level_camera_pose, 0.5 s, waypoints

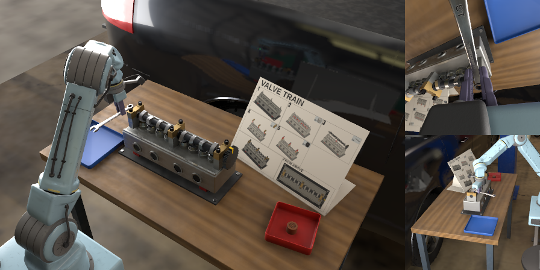R -278 831 1124, 12 99 -2, -68 9 73, 12. Base. Camera 1030, 0 64 77, 100 0 0
R430708531512599498432509573012 B500500500

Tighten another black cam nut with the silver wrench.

R431709531509600497432508573000
